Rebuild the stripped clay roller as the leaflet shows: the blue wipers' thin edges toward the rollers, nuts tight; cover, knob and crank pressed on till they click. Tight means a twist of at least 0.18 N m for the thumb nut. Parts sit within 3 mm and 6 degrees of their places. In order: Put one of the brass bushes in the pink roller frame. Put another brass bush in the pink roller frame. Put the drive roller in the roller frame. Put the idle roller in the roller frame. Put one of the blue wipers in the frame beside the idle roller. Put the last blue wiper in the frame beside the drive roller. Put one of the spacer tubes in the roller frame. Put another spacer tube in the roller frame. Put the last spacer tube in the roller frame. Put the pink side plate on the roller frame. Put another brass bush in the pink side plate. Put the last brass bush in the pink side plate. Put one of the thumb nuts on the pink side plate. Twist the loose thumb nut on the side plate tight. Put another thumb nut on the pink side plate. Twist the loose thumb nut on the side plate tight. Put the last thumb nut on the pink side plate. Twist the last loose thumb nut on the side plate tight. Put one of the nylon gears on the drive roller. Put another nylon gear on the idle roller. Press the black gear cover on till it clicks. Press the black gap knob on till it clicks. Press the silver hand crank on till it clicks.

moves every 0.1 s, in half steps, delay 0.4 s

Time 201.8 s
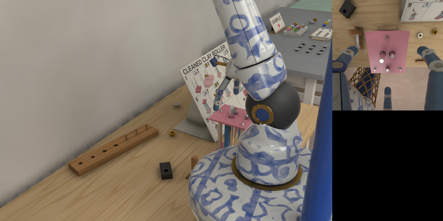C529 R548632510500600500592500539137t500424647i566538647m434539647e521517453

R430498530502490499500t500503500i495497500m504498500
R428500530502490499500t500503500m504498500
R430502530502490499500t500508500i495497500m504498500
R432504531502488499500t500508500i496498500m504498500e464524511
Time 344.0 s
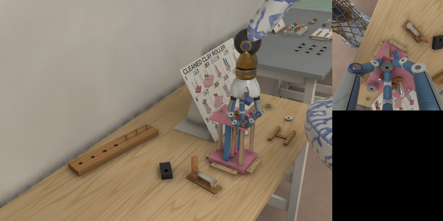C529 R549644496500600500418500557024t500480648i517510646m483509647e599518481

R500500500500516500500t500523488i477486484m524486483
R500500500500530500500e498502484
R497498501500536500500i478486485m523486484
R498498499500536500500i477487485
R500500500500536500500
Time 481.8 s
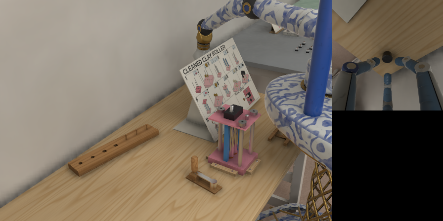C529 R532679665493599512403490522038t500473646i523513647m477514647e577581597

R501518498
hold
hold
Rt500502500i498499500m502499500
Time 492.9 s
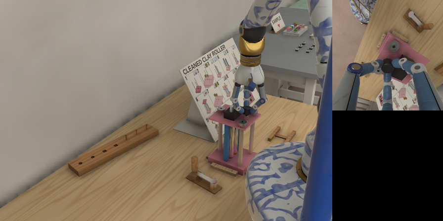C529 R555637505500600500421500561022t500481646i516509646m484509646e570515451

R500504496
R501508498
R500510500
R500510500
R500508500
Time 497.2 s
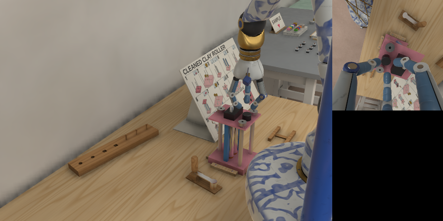C529 R553632502500600500432500574033t500474646i521511646m479511646e571513446

R468508467500576500500
R466508466500574500500
R467510464499574502500
R466510466499576502500
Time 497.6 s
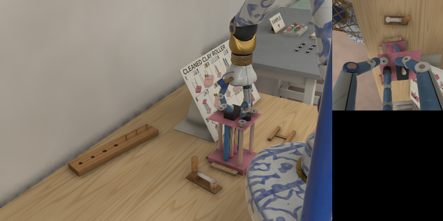C529 R545633495500600500479500598038t500473647i524513646m477513646e568512442

R466514466498576499500
R467520464498574499500
R467528464500574500500
R468538467499574502500
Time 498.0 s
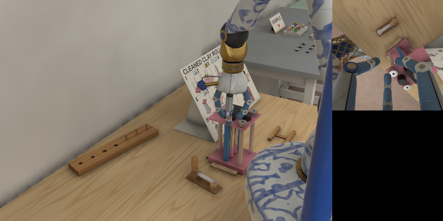C529 R538635487500600500536500593039t500473647i524513646m476514646e564512439

R469562470499568502500e438526506
R474582473500560500500
R484590483500538500500
R493590492499516502500
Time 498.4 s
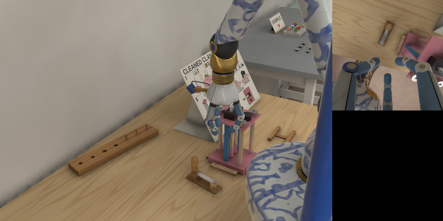C529 R531640480501600500580499560039t500473647i524513646m476514646e558513436

R498574499
R500550500
R500524500
R500508500
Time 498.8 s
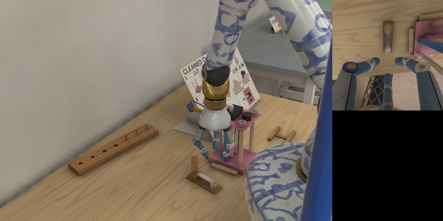C529 R526658475501600500596499527039t500473647i524513646m476514646e544521440

hold
hold
R499516502
R501536503
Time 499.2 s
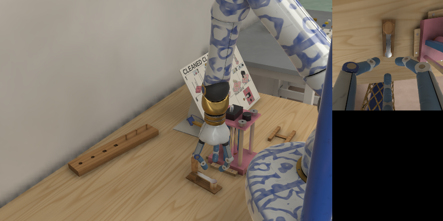C529 R526667475500600500597500526039t500473647i524513646m476514646e538528449

R501548503500502500500
R499552502
R499552502
R501546503
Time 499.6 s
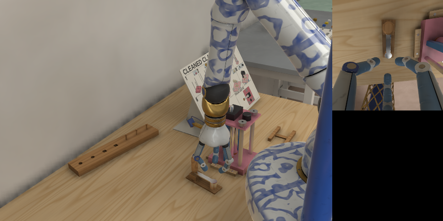C529 R526670475500600500596500526039t500473647i524513646m476514646e538529450

R502534501
R501524498
R500514500
hold
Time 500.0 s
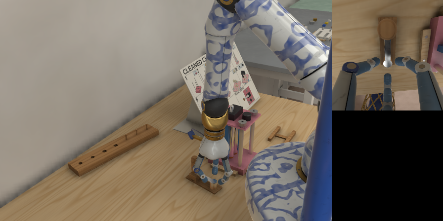C529 R526681476501600500597500525039t500473647i524513646m476514646e534538459

hold
Rt500503500i498499500m502499500
Rt500505500i496498500m503498500
Rt500505500m503498500
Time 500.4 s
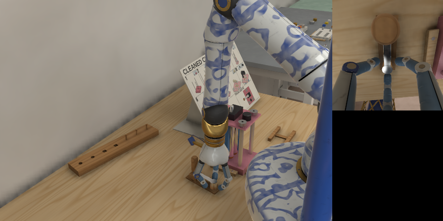C529 R526686476500600500597500526039t500473647i524513646m476514646e534543463

Rt500505500i496498500m503498500
Rt500505500i496498500m503498500
Rt500505500i496498500m503498500
Rt500505500i496498500m504498500
Rt500505500i496498500
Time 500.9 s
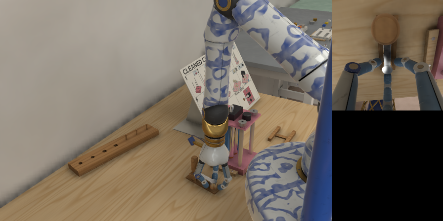C529 R526686476500600500597500526032t500477647i521512646m479512646e534543463

Rt500505500i496498500m504498500
Rt500499500i501500500m504498500
Rt500505498i494497497m505497498
Rt500514493i483490490m515491491
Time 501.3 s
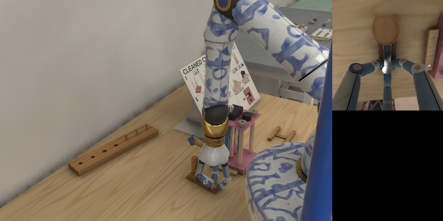C529 R526686476500600500597500526023t500482647i517509646m482510646e534543463

Rt500518490i478488486m519489487
Ri479488487m519489488
Rt500515492i480489488
hold
hold
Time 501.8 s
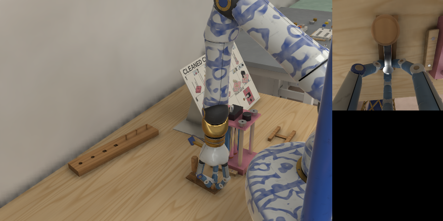C529 R526686476500600500597500525017t500485647i515508646m485509646e534543463

R500482500
R500460500
R502438501500496500500
R505422507500490500500
R508412515500478500500t500517491i477488486m521488487
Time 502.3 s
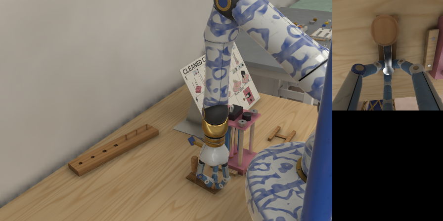C529 R526686476500600500597500525015t500487646i514508646m485509646e534543463

R511406522500468500500t500519489i475487483m524486484
R514404530500454500500t500521487i472486480m526485481
R516406538500444500500i473486481
R520412547500434500500m526485482
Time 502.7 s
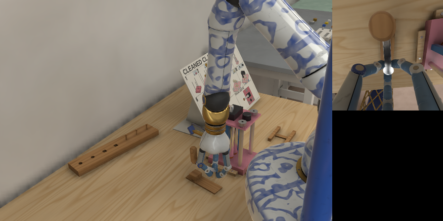C529 R526673476500600500596500529015t500486646i514508646m485509645e537532455

R521420550499428502500i472486481
R523426551499428502500
R523428551500428500500
R522432552502428501500
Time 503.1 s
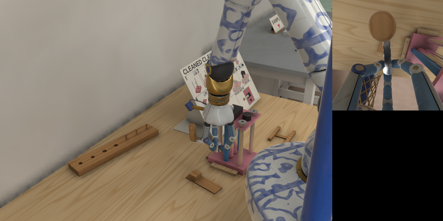C529 R529653482499600500582501558015t500487646i514508646m485508645e549520445

R524436553501428503500
R525446556501428503500
R525458559501430503500
R524484558499438502500
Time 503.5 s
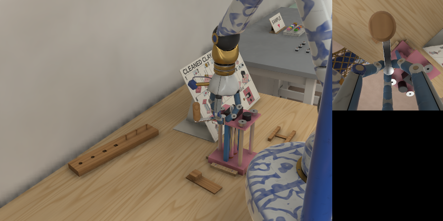C529 R534636493499600498540502592015t500487646i514507646m485509645e561514444

R522512552499450502500
R514530533501470503500
R507534513502488501500
R501522503
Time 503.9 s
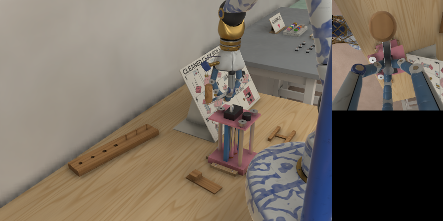C529 R539624505498600498486502599015t500487646i514507646m485509645e567513446

hold
R500500500
Rt500520488i471487480
R501500498
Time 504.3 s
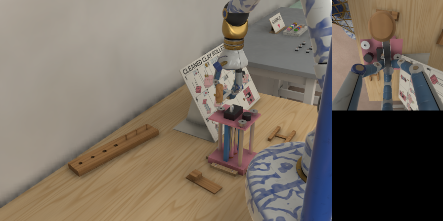C529 R543629513497600497462502592015t500487646i514507646m485509645e567517453

R503502490497504501500
R505506482497506501500
R505508478498508499500
R504506480498508499500
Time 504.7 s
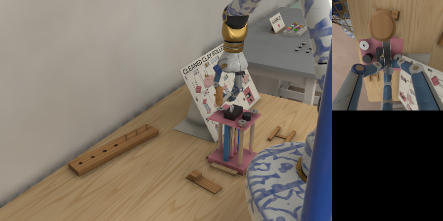C529 R543630513498600497462502592015t500487646i514507646m485509645e566517454

R504504488
hold
hold
R500498500
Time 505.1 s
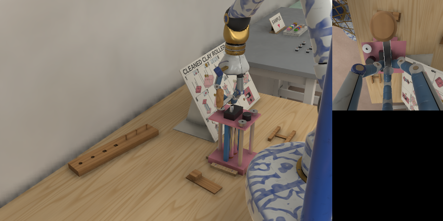C529 R543631510497600496466503594015t500487646i514508646m485508645e567516453

hold
R500502500
R500504500499498502500
R500506500
R500508500
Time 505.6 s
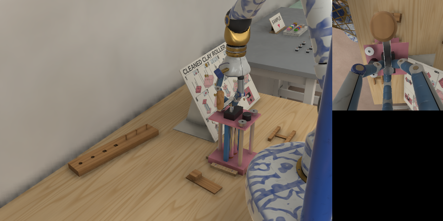C529 R544632508497600495467503594015t500487646i514508646m485508645e567516452

R500508500
R500508500i471488480m527486482
R500508500
R500508500
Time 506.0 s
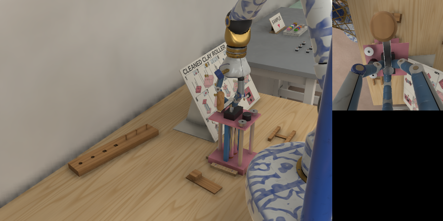C529 R544633508497600495467503594015t500487646i514508646m485508645e567516453

R500508500
R500508500
hold
hold
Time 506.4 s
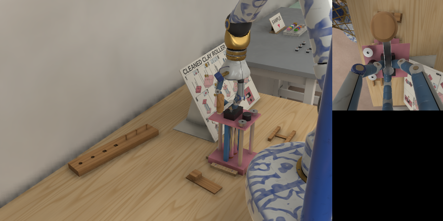C529 R544635508497600495466504594015t500487645i514508646m485509645e566517454

Rt500515492i477490487m521489488
Rt500505498i492496497m508496497
Rt500499500i501500500m500500501
Rt500499500i501501500m499500500
Rt500499499i501501499m499501499
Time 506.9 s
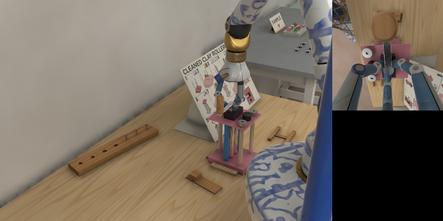C529 R544636508497600495466503594015t500487645i514508646m485509645e566518455

Rt500498499i501501499m498501499
Rt500493500i504503500m495503500
Rt500491501i505504501m494504501
Rt500494501i504503501m496502501
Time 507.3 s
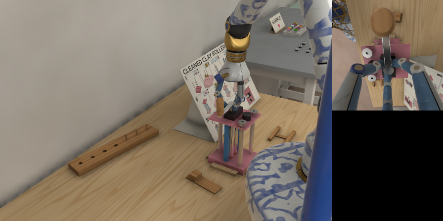C529 R544636508497600495466503594019t500485646i516509646m483509646e566518455

Rm500500501
R500498500
R501488498
R501478498501500498500
